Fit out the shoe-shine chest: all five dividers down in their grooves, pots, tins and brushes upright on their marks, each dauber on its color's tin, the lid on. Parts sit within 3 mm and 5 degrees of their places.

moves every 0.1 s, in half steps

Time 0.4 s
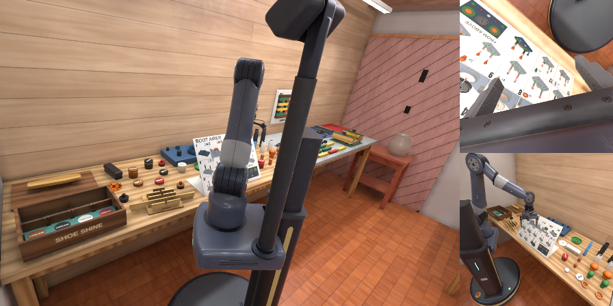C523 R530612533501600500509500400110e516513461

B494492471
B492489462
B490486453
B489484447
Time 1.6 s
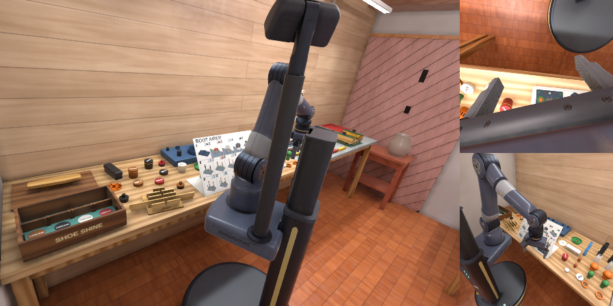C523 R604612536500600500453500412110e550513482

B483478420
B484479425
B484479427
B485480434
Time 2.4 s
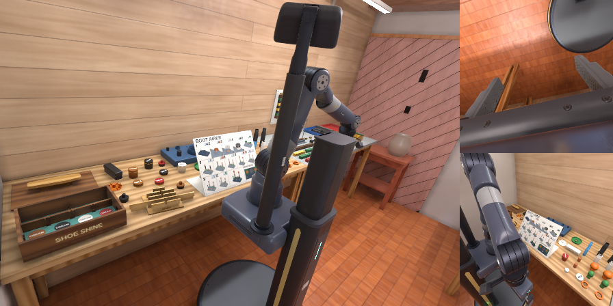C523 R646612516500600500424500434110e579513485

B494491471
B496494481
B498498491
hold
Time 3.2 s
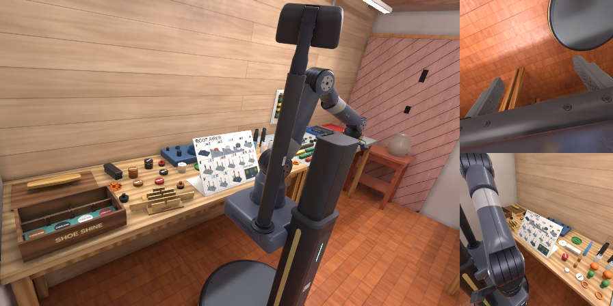C523 R652612513500600500419500442106e584513485

R472524572500528500460
R467528584500534500462
R465530590500536500500
R467530588500536500500
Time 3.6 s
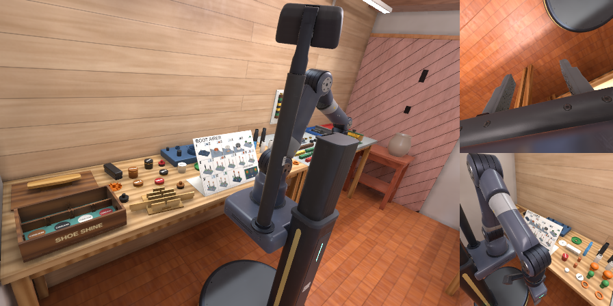C523 R645618532501600499406500465065e586515492

R465530590502536500500
R465532592502538500500
R465532592502538500500
R465530590500538502500
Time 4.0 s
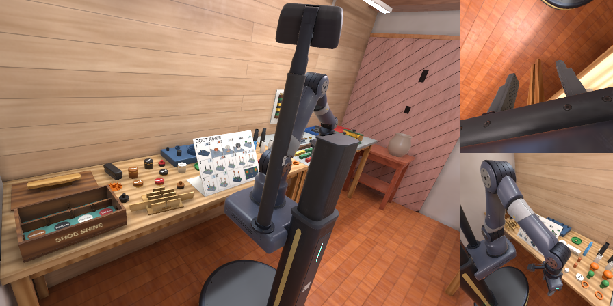C523 R638625552500600499400500492059e588518502

R465530590500538502500
R467530588502536500500
R465532590502536500500
R465532590500538500500
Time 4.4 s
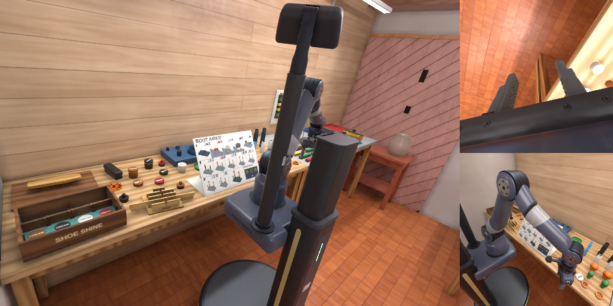C523 R631631571500600499402500520059e589524514

R465532592500538500500
R465530590502538500500
R467530590502538500500
R467530590502536500500
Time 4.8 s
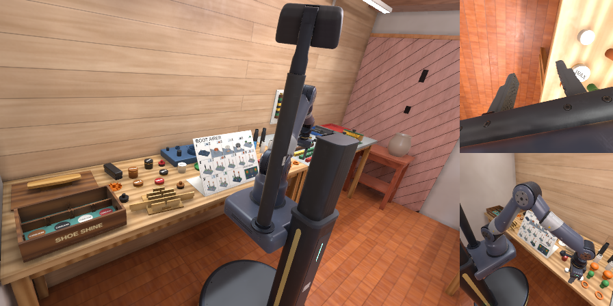C523 R624636589500600500410500543059e589533527

R465530590500536500500
R465530588500536500500
R467530588502536500500
R467530586502536500500
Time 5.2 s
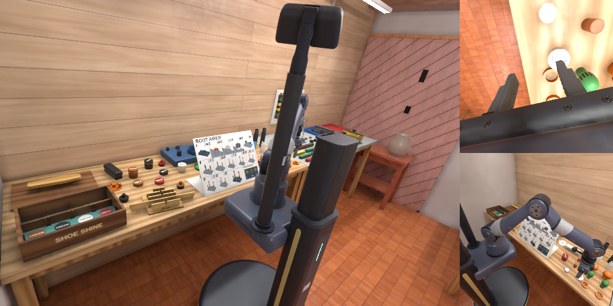C523 R616643611500600500427500568059e587545540

R472526570500530500500
R481520551500522500500
R490510527
hold
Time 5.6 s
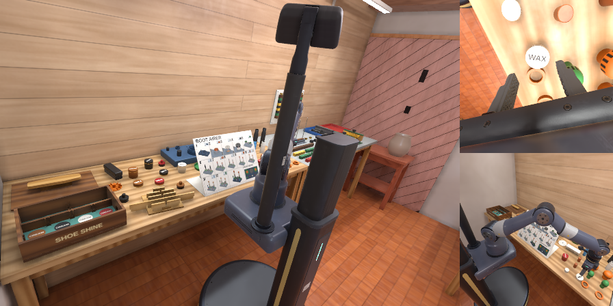C523 R613647620500600499437500577059e586555548

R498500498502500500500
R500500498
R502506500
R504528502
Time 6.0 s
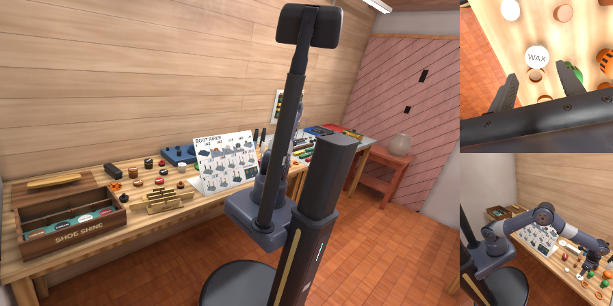C523 R613647620500600500437500577059e586555548

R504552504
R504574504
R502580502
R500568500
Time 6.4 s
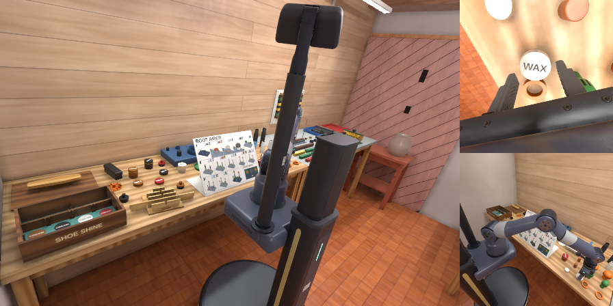C523 R614663621500600500437500577059e587563552

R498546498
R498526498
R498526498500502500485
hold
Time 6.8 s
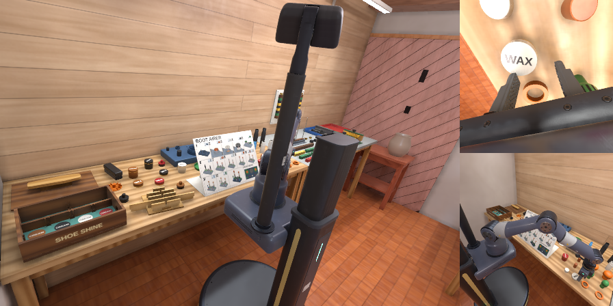C523 R614664621501600499437501578050e587566553

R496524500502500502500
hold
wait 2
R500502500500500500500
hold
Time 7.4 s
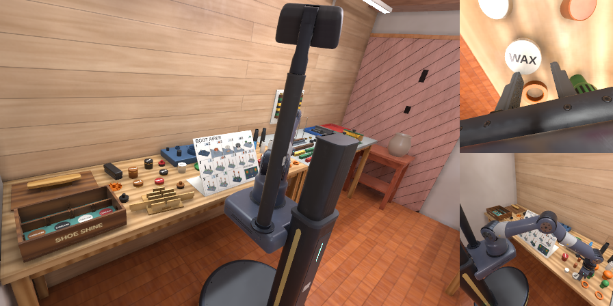C523 R614665621502600498437503578044e587566553

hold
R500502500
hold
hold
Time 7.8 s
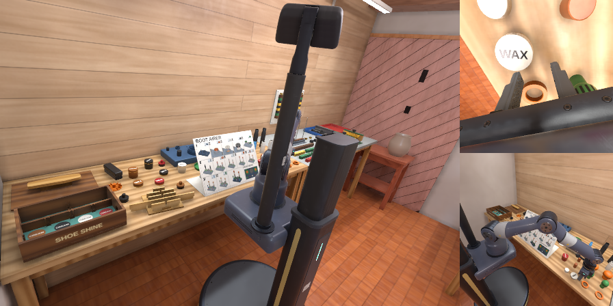C523 R614665621502600499437502578044e587566553

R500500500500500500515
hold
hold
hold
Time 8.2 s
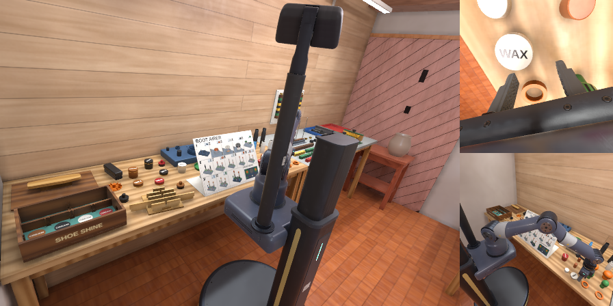C523 R614665621502600499437502578059e587566553

hold
R498490498502500502500
R496476496
R496448494502500502500
R494424494
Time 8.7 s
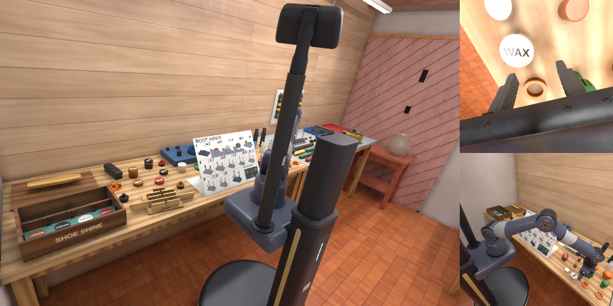C523 R614661621501600500437501578059e587562551

R496424496
R496448496
R498474498
hold
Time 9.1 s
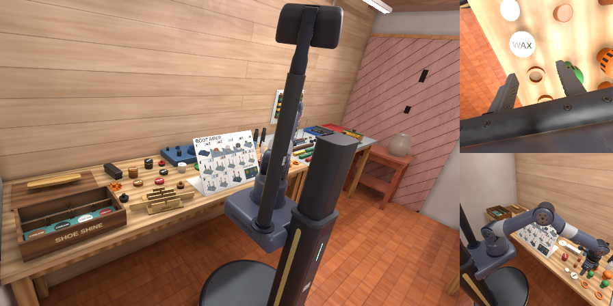C523 R613647620500600500437500578059e585555548

hold
R500502498
R500502496
R493506480
R488514461
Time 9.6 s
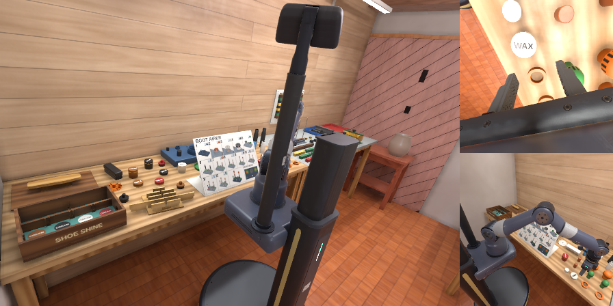C523 R613647619500600500437500578059e585553547

R488534459
R490556469
R493572484
R498574494
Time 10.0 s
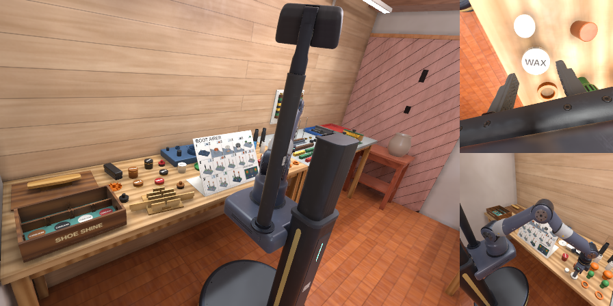C523 R610657612500600500437500578059e585553547

R500560498
R500544498
R500524500
R500512500
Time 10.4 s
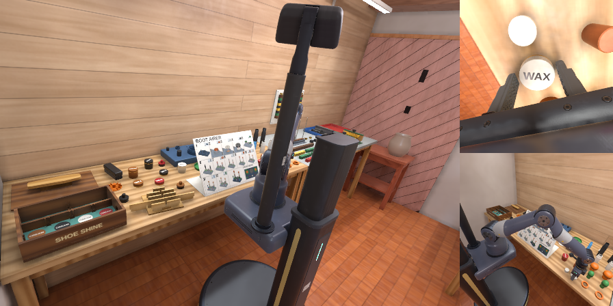C523 R610667612500600500437500578059e586558549

hold
hold
R500502500500500500485
hold
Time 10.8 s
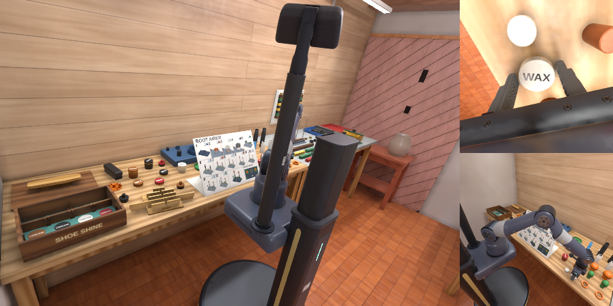C523 R610668612500600500437500578056e586558549

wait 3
R500500500500500500495
hold
hold
R500502498
R500500498
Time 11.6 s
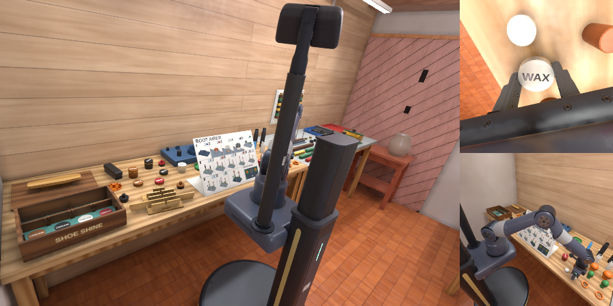C523 R611668612500600500437500578049e586558549

R500480498
R498454500
R498426500500496500500
R496406496500494500500
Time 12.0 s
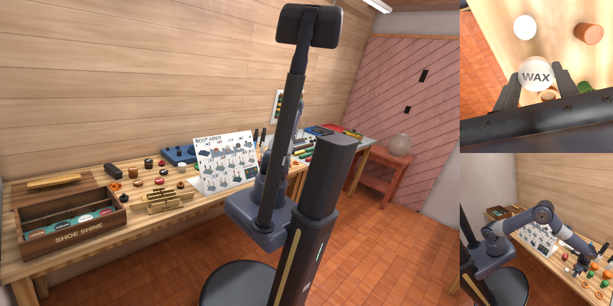C523 R610656612500600500436500577049e585553547

R487402481500486500500
R472410464500476500500
R457422445500472500500
R448438431498472500500
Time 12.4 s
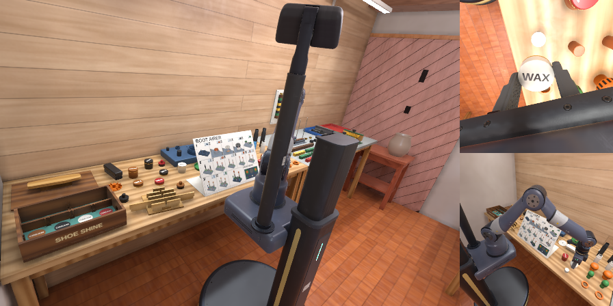C523 R603637603500600500424500565049e580538536

R442452423498472500500
R441462420500472500500
R439464418500472500500
R441466420498474500500
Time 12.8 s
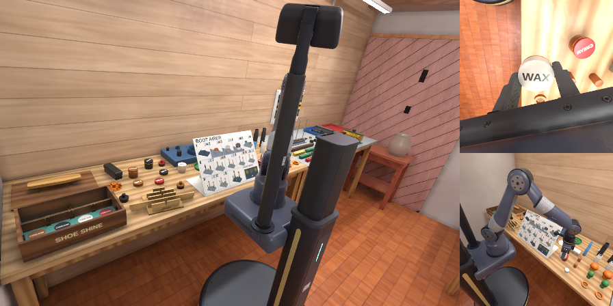C523 R590628586501600501412500547049e572523521

R452472437498480502500
R465480454500484502500
R481490475
hold
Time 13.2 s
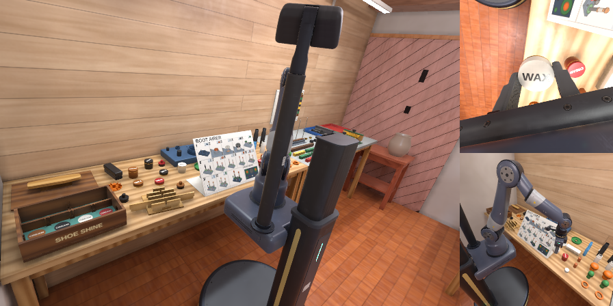C523 R584624578500600501408500539049e567517511

R500502500498500500500
hold
R498502500
R483504487500496500500
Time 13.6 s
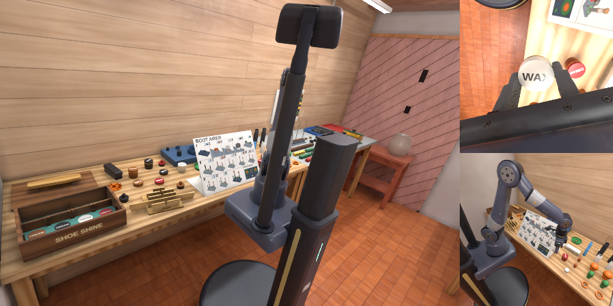C523 R583624577500600500408500538049e567517511

R464504470500490500500
R443504453500484500500
R427506442500480500500
R418506433500478500500
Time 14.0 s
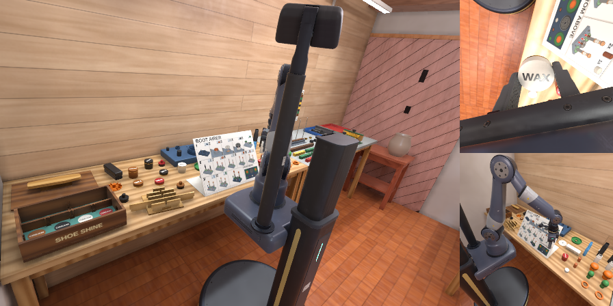C523 R572625568501600500404501528049e562514504

R418506431500478502500
R416508431500478502500
R416508433500478500500
R416506431500476500500
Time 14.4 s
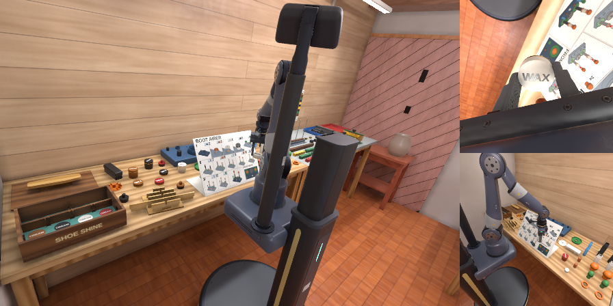C523 R551626552501600501400501509049e557511492

R418506431498476502500
R418508433498478502500
R414508431498478502500
R416506431500478502500
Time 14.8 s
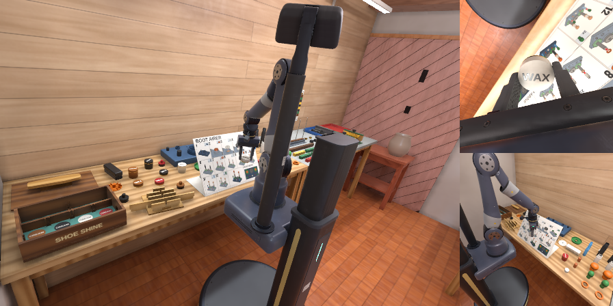C523 R533628537501600500400501492049e554509484

R414506431500476502500
R414508431498476502500
R416508431498478502500
R416508433498478502500
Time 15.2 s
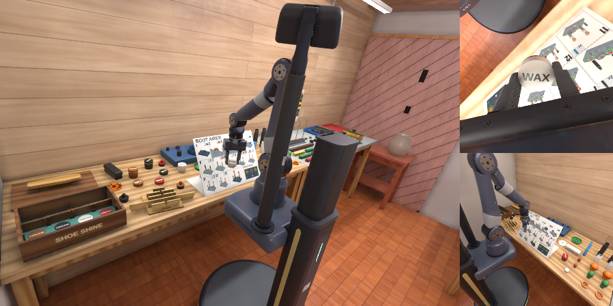C523 R515629523501600501403501475049e553509480

R414508433498478500500
R412508431498476500500
R414506431500476502500
R414506433500478502500
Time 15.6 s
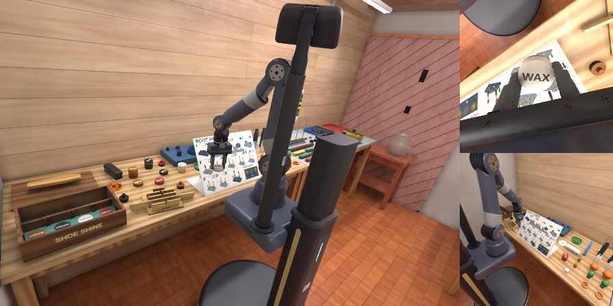C523 R497630508501600501409501459049e547510480

R412508433498478502500
R410510433498476502500
R410510435498476502500
R407510439498476500500
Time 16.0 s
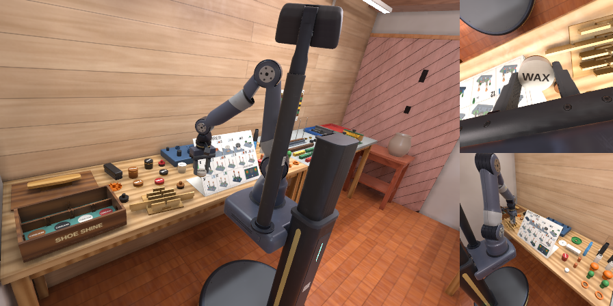C523 R478632494500600500417501444049e535512480

R405512442498478500500
R403516448500478502500
R402518456500478502500
R398520462498476500500
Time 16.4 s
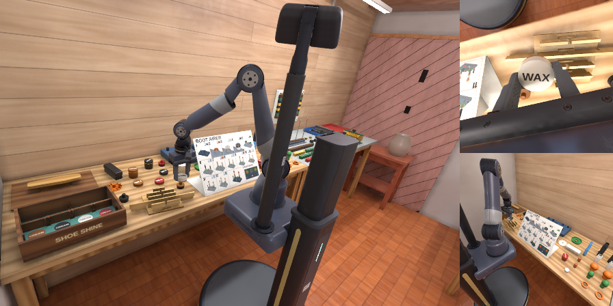C523 R457635484501600500428501431049e519517478

R398520470498478500500
R395524478500478502500
R403524486500478502500
R416522493500482502500
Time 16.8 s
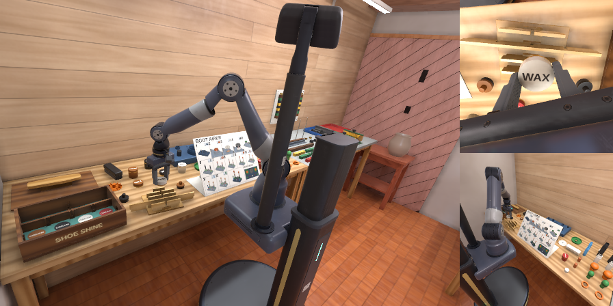C523 R435639480501600500441501420049e503527476

R438518498500486502500
R470510500
hold
R500500500
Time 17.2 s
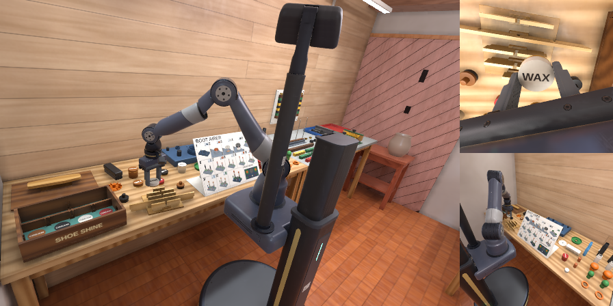C523 R429641480500600500444500417049e497532476

hold
hold
B499506500
B497516500
B495529500
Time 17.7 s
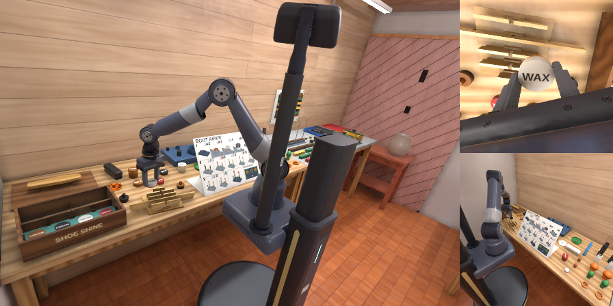C523 R426641476500600500444500417049e495532474

B493540500
B491550501
B489557501
R500502500 B489562501
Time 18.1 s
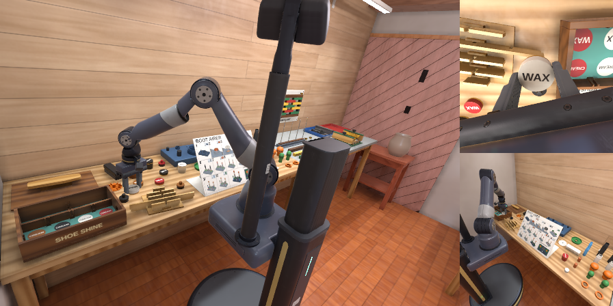C523 R411641459500600500444500417049e481532458

B489563500
B489561501
B489560501
B490553501
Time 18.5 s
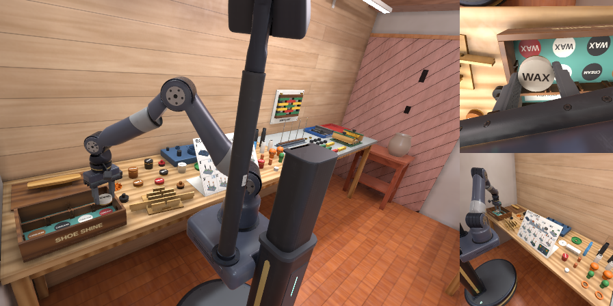C523 R393641439500600500444500417049e462532438

B492544500
B494534500
B496523500
B498511500
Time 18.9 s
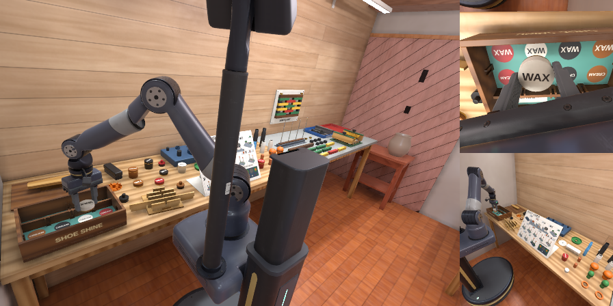C523 R384641429500600500444500417049e452532426

hold
hold
hold
hold
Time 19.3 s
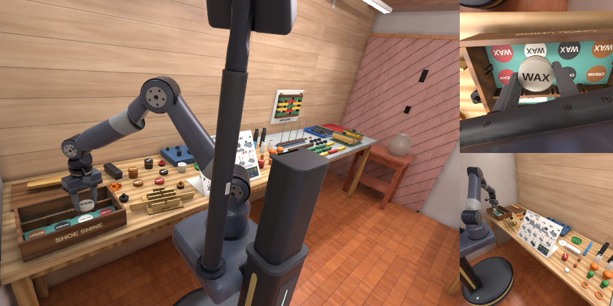C523 R384641429500600500444500417049e451532426

R504522500
R506546500
R504564500
R502568500502500502500
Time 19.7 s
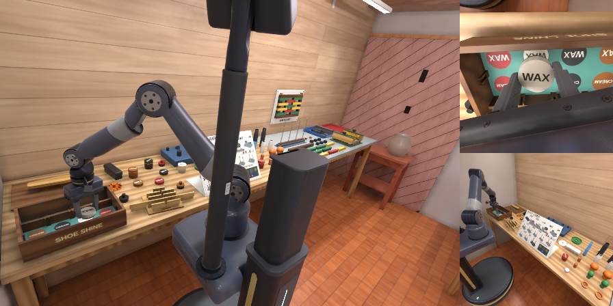C523 R384649429500600500444500417049e448536426

R502570500
R502566500
R502550500
R502534500
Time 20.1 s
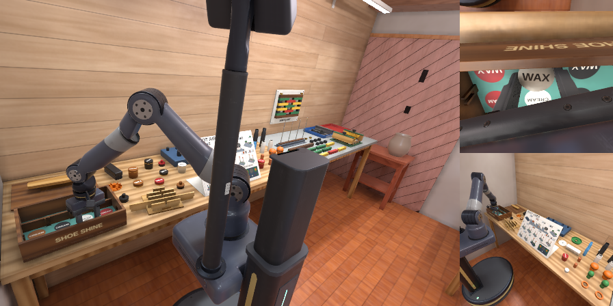C523 R385663429499600501444501417049e442542426

R502518500
R500508500
hold
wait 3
R502502502
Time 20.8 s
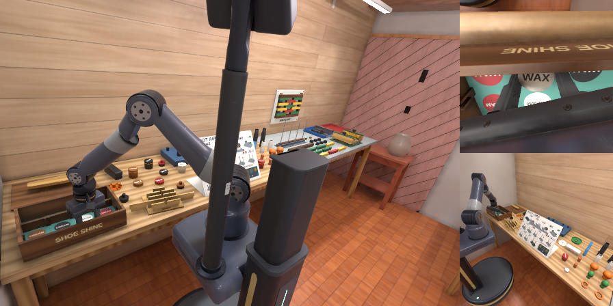C523 R384664429499600501444500417049e441544426

R504504502
hold
hold
hold
R502504500500498500510
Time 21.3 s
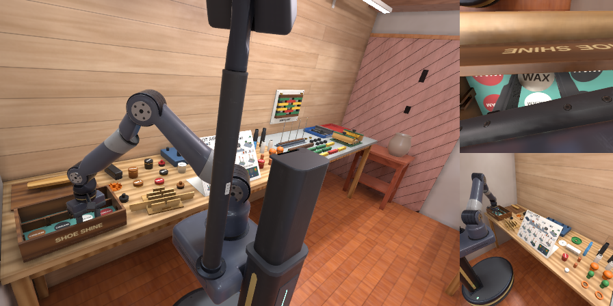C523 R385664429499600501444500417049e441543426

R502504500500498500507
R502504500500500500500
hold
R500490500
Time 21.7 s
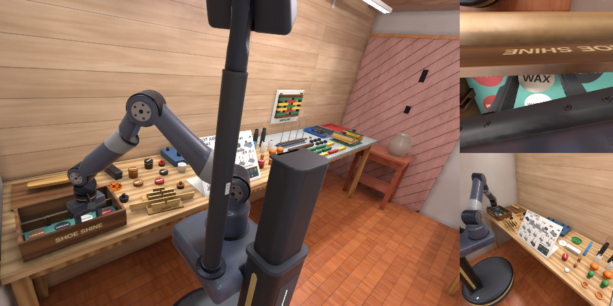C523 R385665429499600501445500417059e441544426

R500472500
R500446500
R502420500
R505412516500498498504
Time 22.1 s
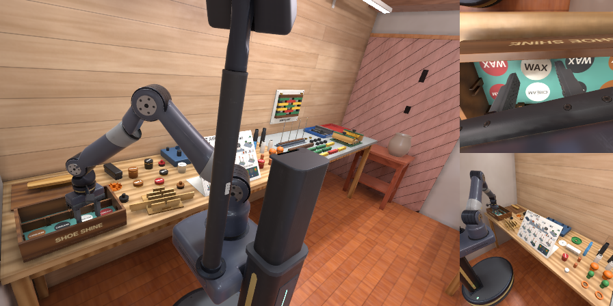C523 R385654429499600501445500417056e446538426

R507424545498492496500
R510450573496488496500
R515474593496488494500
R518492605496488494500
